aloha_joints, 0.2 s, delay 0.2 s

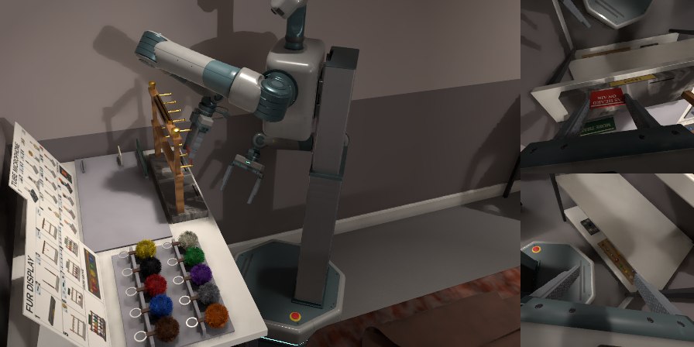R joints -32 10 -14 125 -150 69 -68, 261 -66 641, 24 55 -80, 96 -22 14, 128. L joints 104 -7 -127 121 78 -75 -18, 438 16 876, 30 31 -90, -57 82 9, 79. Torso joints 731. Base. Camera -170 1527 1828, 17 -82 -54, -97 -23 5
[1.818, -0.123, -2.215, 2.119, 1.367, -1.315, -0.311, 0.62, -0.556, 0.172, -0.244, 2.186, -2.623, 1.198, -1.181, 1.00, 0.731, 0.000, 0.000, 0.000]

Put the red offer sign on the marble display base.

[1.816, -0.090, -2.237, 2.109, 1.346, -1.300, -0.345, 0.54, -0.556, 0.172, -0.244, 2.186, -2.624, 1.198, -1.181, 1.00, 0.731, 0.000, 0.000, 0.000]
